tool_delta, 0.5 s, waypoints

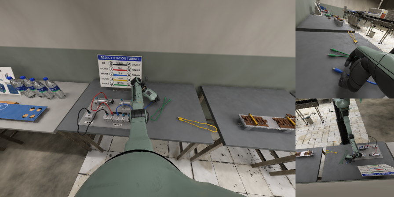R 70 711 638, 28 91 30, 73 0 -68, 11, tips 22 35 129, 23 78 131, 8 53 89, -14 48 79. Base. Head -15 48. Camera 737, 0 74 67, 100 0 0

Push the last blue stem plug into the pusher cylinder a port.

R509501535499500501499t501500500i500500500m500499500r500500499 B500500500 E501500
